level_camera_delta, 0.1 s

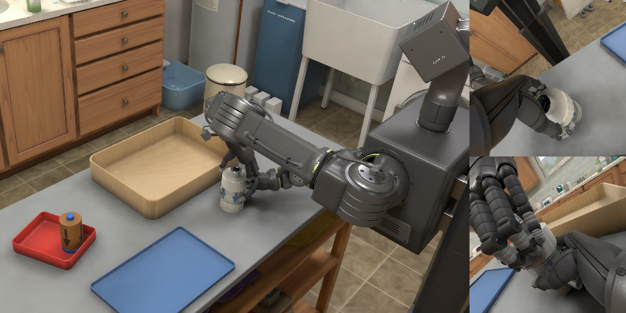R 94 954 1213, -62 28 -73, -76 -1 65, 57, tips 13 6 105, 18 74 105, 4 76 105, -11 76 102, -23 74 92. L 96 894 1218, -13 99 6, -90 -14 42, 72, tips 13 1 104, 18 -84 105, 3 -84 105, -11 -78 102, -23 -76 91. Base. Camera 1800, 6 56 82, 99 -11 0

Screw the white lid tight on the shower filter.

R500500500499500500485t501538491i500481498m500489499r501494500l500499501 L502492500500442500508t500511498i500495499m500494500r500491500l499488494 B500500500
